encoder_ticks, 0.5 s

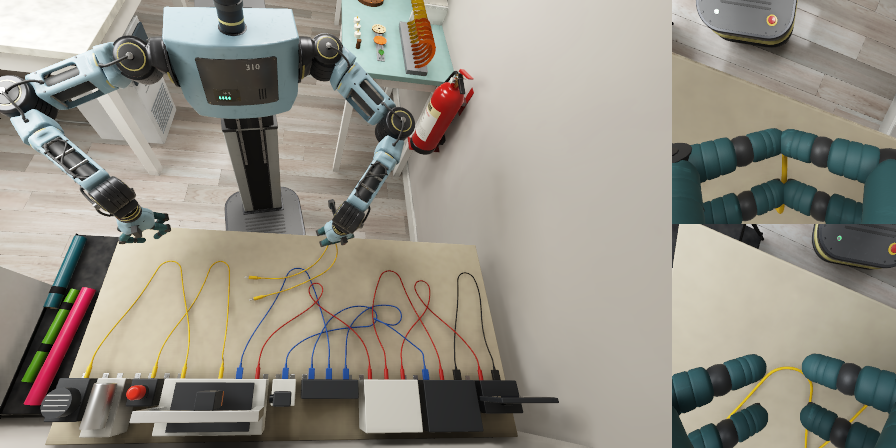R joints 47 77 -65 120 73 -79 -58, 383 -320 101, 0 0 -100, -17 99 0, 20, tips 19 -18 109, 19 18 109, -19 18 109, -19 -18 109. L joints 65 46 -82 88 82 -86 -40, 458 223 70, -20 -3 -98, -14 99 0, 0, tips 19 3 110, 19 -6 111, -19 -5 109, -19 6 109. Torso joints 798. Base. Camera 851 27 984, -42 21 -88, 21 97 13
2579,2927,1309,3409,2883,1148,1389,20,19,-18,109,19,18,109,-19,18,109,-19,-18,109,2791,2569,1111,3055,2980,1064,1594,0,19,3,110,19,-6,111,-19,-5,109,-19,6,109,798,0,0,2048

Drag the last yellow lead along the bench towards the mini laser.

2579,2927,1310,3409,2884,1146,1389,20,19,-17,109,19,19,109,-19,18,109,-19,-18,110,2737,2601,1080,2987,2960,1155,1504,0,19,-7,101,19,9,98,-19,7,99,-19,-7,99,797,0,0,2048
